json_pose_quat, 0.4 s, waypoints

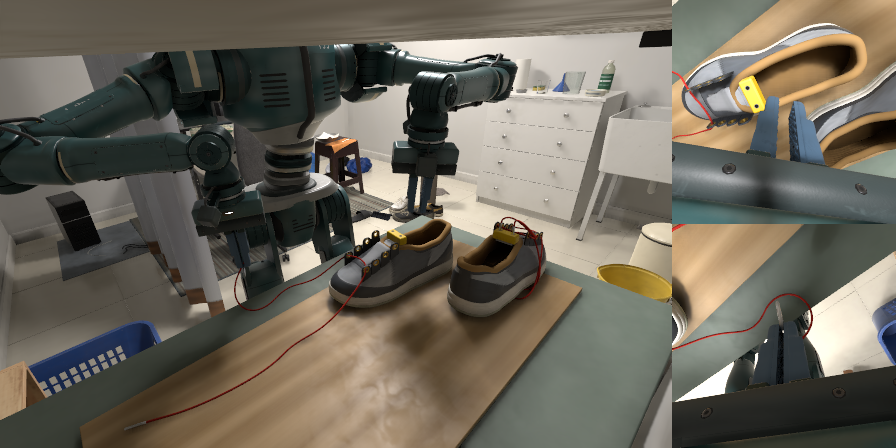R 284 -232 120, -1 5 -100, -32 -95 -5, 3. L 390 94 174, -9 -2 -100, 60 80 -7, 12. Base. Camera 832 -354 447, -77 46 -45, 53 85 -6
{"right": {"position": [0.284, -0.232, 0.120], "rotation": [0.024, -0.987, 0.160, 0.008], "gripper": 0.003}, "left": {"position": [0.390, 0.094, 0.174], "rotation": [0.040, -0.319, -0.947, 0.022], "gripper": 0.012}, "base": [0.000, 0.000, 0.000]}

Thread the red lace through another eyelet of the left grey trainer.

{"right": {"position": [0.290, -0.146, 0.111], "rotation": [0.031, -0.997, 0.045, -0.063], "gripper": 0.000}, "left": {"position": [0.384, 0.024, 0.163], "rotation": [0.091, -0.040, -0.985, -0.138]}}
